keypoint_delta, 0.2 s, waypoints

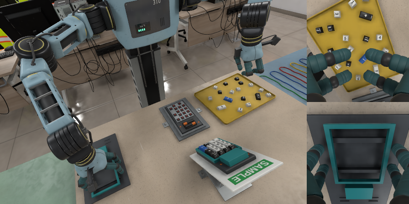R -237 518 187, 0 100 0, -92 0 -40, 100, tips 19 -58 131, 19 58 131, -19 58 131, -19 -59 131. L 320 412 512, 18 98 0, 2 0 -100, 17, tips 19 17 109, 19 -16 109, -19 -16 109, -19 16 109. Base. Camera 543, -9 72 69, 99 13 0

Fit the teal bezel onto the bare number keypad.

R498500502491500496509500504t500505500i500495500m500495500r500504500 L500500500501500496500500505t500500500i500500500m500500500r500500500 B500500500
